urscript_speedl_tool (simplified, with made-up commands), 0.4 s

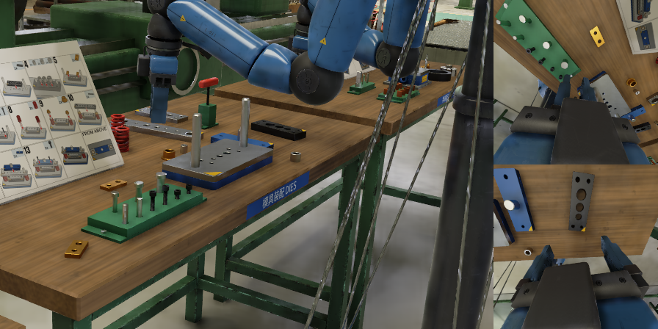R 168 369 1911, -5 100 6, 36 -4 93, 94. L -151 356 1403, -5 100 3, -20 -4 98, 22. Base. Camera 529, 2 30 95, 100 -7 0

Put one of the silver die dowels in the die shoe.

right: speedl(in_tool([0.000, 0.000, 0.000, 0.00, 0.00, 0.00]), a=5)
right: rq_move(0)
left: speedl(in_tool([0.070, -0.254, 0.075, 0.07, -0.05, -0.42]), a=5)
left: rq_move(194)
set_base([0.000, 0.000, 0.000])
